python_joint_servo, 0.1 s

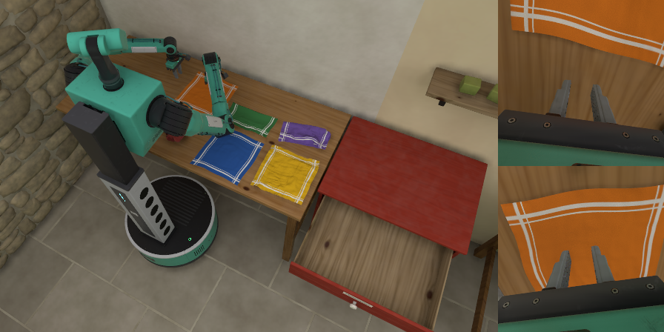R joints 36 7 -38 86 27 -111 128, 598 -66 866, 0 -1 -100, -100 -3 0, 31. L joints 64 37 -83 91 69 -81 -34, 601 186 865, 0 -1 -100, -100 -3 0, 31. Torso joints 717. Base. Camera -569 -953 2385, 45 27 -85, 46 -89 -4
right.servo_j([0.628, 0.114, -0.656, 1.500, 0.475, -1.934, 2.227])
right.gripper.move(0.031)
left.servo_j([1.122, 0.644, -1.448, 1.596, 1.209, -1.422, -0.587])
left.gripper.move(0.031)
torso.move(0.717)
base.move(0.000, 0.000, 0.000)

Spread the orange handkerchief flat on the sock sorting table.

right.servo_j([0.663, 0.128, -0.636, 1.437, 0.486, -1.907, 2.184])
right.gripper.move(0.033)
left.servo_j([1.149, 0.575, -1.461, 1.502, 1.227, -1.418, -0.615])
left.gripper.move(0.032)
torso.move(0.718)
